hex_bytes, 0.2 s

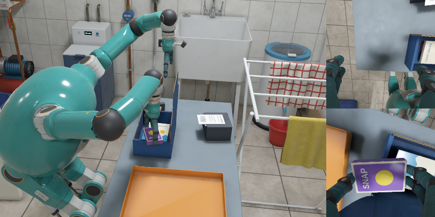R -28 785 1126, 0 100 0, -22 0 98, 85, tips 0 -53 146, 12 49 147, -12 49 147. L 31 668 1492, 0 100 0, -11 0 -99, 126, tips 0 75 145, 12 -74 147, -12 -74 147. Base. Camera 902, 1 51 86, 100 -2 0

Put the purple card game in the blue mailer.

76DA0C7FA81580A9CF70F8007F280080081880080080D800800800800800800800000800800800800800800800800800800800800
